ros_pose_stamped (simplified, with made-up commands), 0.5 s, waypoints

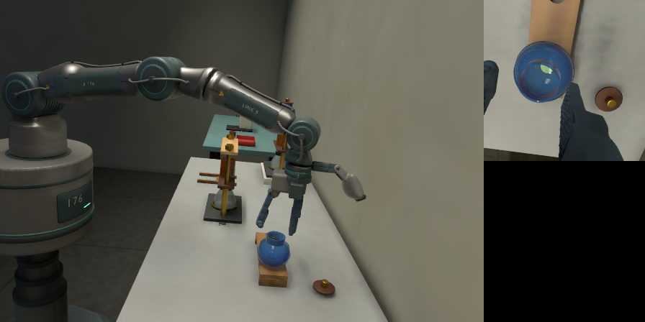R 798 12 139, 0 0 -100, 98 18 0, 65. Base. Camera 886 -836 557, -25 92 -29, 95 29 10
pose: {position: {x: 0.7980, y: 0.0116, z: 0.1394}, orientation: {x: -0.642, y: -0.767, z: 0.001, w: 0.002}}
gripper: {position: 0.0651}
base: {forward: 0.0000, left: 0.0000, turn_left: 0.000}

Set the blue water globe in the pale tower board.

pose: {position: {x: 0.7933, y: 0.0109, z: 0.1102}, orientation: {x: -0.642, y: -0.767, z: 0.001, w: 0.002}}
base: {forward: 0.0001, left: -0.0001, turn_left: 0.000}
